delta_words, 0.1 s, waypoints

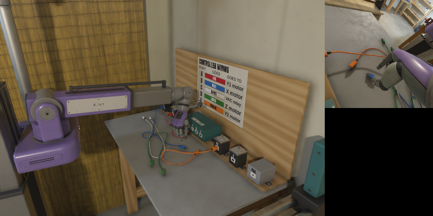R 87 638 1110, 18 98 5, -59 14 -80, 10, tips 15 27 122, 15 68 123, 6 36 87, -9 31 78, -18 33 70. Base. Camera 716, -2 39 92, 100 4 0

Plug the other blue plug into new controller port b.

R left 17 down 27 away 12 tipnear 12 cw 3 tipright 4t500500500i500501500m500500500r500500499l500500500 B501500500
